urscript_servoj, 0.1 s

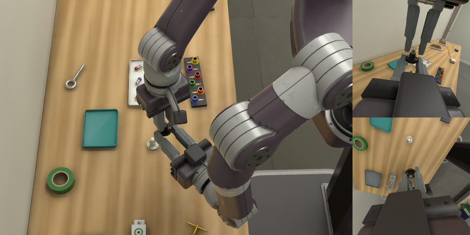R joints -40 39 21 71 0 48 100, 430 126 1071, 0 1 -100, -86 -51 -1, 18. L joints 27 50 55 85 -79 -91 -9, 428 131 1029, 61 -79 -1, -79 -61 0, 28. Torso joints 852. Camera 402 792 2088, 0 -55 -83, -100 2 -2
servoj([-0.7041, 0.6858, 0.3607, 1.2445, 0.0029, 0.8410, 1.7392]) # right
rq_move(207) # right
servoj([0.4722, 0.8670, 0.9524, 1.4776, -1.3870, -1.5885, -0.1550]) # left
rq_move(178) # left
set_torso([0.852])

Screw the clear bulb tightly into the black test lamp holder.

servoj([-0.7026, 0.6902, 0.3589, 1.2385, 0.0067, 0.8479, 1.2641]) # right
rq_move(255) # left
